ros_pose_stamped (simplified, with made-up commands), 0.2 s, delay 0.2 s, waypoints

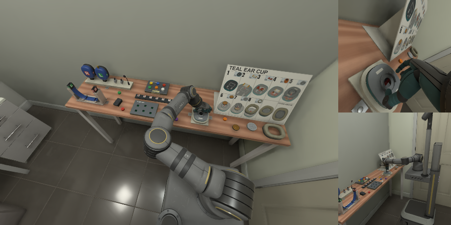R 485 62 807, 0 0 -100, 15 -99 0, 34, tips 13 9 92, 13 74 96, 5 38 52. Base. Camera 9 173 1475, 54 10 -83, 19 -98 0
pose: {position: {x: 0.4845, y: 0.0624, z: 0.8066}, orientation: {x: 0.997, y: 0.076, z: 0.000, w: 0.000}}
gripper: {position: 0.0341}
thumb: {thumb_x: 0.0132, thumb_y: 0.0091, thumb_z: 0.0924}
index: {index_x: 0.0131, index_y: 0.0741, index_z: 0.0963}
middle: {middle_x: 0.0052, middle_y: 0.0376, middle_z: 0.0524}
base: {forward: 0.0000, left: 0.0000, turn_left: 0.000}

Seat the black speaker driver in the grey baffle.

pose: {position: {x: 0.4603, y: -0.0513, z: 0.8524}, orientation: {x: 0.984, y: 0.178, z: 0.001, w: 0.000}}
gripper: {position: 0.0338}
thumb: {thumb_x: 0.0132, thumb_y: 0.0083, thumb_z: 0.0928}
index: {index_x: 0.0130, index_y: 0.0724, index_z: 0.0944}
middle: {middle_x: 0.0052, middle_y: 0.0370, middle_z: 0.0619}
base: {forward: 0.0000, left: 0.0009, turn_left: 0.000}
